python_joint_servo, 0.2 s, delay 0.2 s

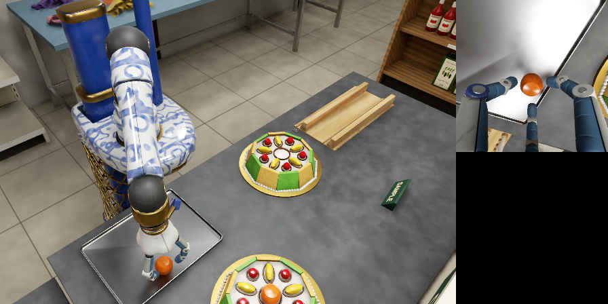R joints 20 35 -8 91 6 54 -26, 516 -219 896, 0 0 -100, 100 -7 0, 56, tips 0 -36 146, 31 18 147, -31 18 146. Torso joints 495. Base. Camera 940 -403 1675, -53 49 -69, 68 74 1
arm.servo_j([0.345, 0.619, -0.145, 1.590, 0.103, 0.944, -0.452])
arm.gripper.move(0.056)
arm.move_thumb(0.000, -0.036, 0.146)
arm.move_index(0.031, 0.018, 0.147)
arm.move_middle(-0.031, 0.018, 0.146)
torso.move(0.495)
base.move(0.000, 0.000, 0.000)

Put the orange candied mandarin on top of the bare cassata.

arm.servo_j([0.348, 0.639, -0.141, 1.601, 0.105, 0.916, -0.458])
arm.gripper.move(0.042)
arm.move_thumb(0.000, -0.028, 0.146)
arm.move_index(0.024, 0.014, 0.147)
arm.move_middle(-0.026, 0.015, 0.146)
